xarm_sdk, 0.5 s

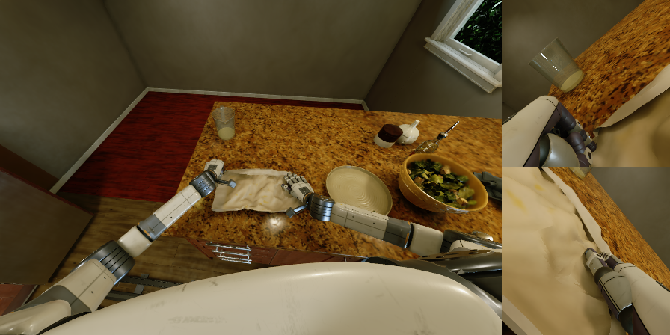R 444 -268 892, 16 -7 -98, 98 12 15, 31, tips 56 103 74, 27 143 97, 5 155 100, -18 145 97, -40 123 85. L 606 56 932, 30 -8 -95, -92 23 -31, 0, tips 21 -44 80, 17 -47 124, 6 -44 74, -10 -40 66, -22 -39 59. Base. Head -9 53. Camera 122 -11 1598, 59 -10 -80, -16 -99 0
right.set_servo_cartesian([444.1, -267.9, 891.9, 171.2, 5.3, 96.2])
right.set_gripper_position(272)
right.move_thumb(56.2, 103.4, 74.3)
right.move_index(27.2, 143.3, 96.8)
right.move_middle(5.1, 155.0, 100.4)
right.move_ring(-17.6, 144.7, 97.2)
right.move_little(-39.5, 122.6, 85.4)
left.set_servo_cartesian([606.1, 56.3, 932.1, -161.8, -0.1, -104.3])
left.set_gripper_position(0)
left.move_thumb(21.2, -44.3, 80.1)
left.move_index(17.2, -47.5, 124.4)
left.move_middle(6.1, -43.7, 74.5)
left.move_ring(-10.2, -40.3, 66.2)
left.move_little(-22.2, -39.1, 59.5)
base.move(0.0, 0.0, 0.0)
head.move(-9.1, 53.1)

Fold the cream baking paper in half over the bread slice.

right.set_servo_cartesian([451.9, -272.9, 888.8, 172.1, 5.5, 96.1])
right.set_gripper_position(246)
right.move_thumb(55.5, 103.3, 74.3)
right.move_index(26.1, 141.2, 99.0)
right.move_middle(4.1, 150.9, 104.4)
right.move_ring(-17.7, 144.5, 96.9)
right.move_little(-39.5, 122.7, 85.3)
left.set_servo_cartesian([612.4, 69.1, 930.2, -162.0, 0.1, -104.2])
left.move_thumb(21.2, -44.2, 80.1)
left.move_index(16.8, -47.8, 124.7)
left.move_middle(5.8, -43.4, 74.7)
left.move_ring(-10.2, -40.4, 66.2)
left.move_little(-22.1, -39.1, 59.4)
head.move(-9.2, 53.1)
